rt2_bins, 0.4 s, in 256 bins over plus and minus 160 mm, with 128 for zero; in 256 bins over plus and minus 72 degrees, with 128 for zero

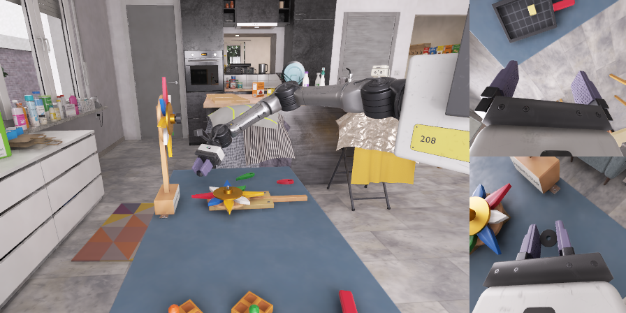R 482 -618 817, 74 36 -57, 44 -90 1, 29. L 488 235 1048, 10 -30 -95, -93 -37 2, 94. Base. Camera 857 248 1159, -49 -82 -30, -85 52 -1

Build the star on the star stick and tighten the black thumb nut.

0 125 194 157 128 128 149 254 128 128 128 128 128 128 0 128 128 128
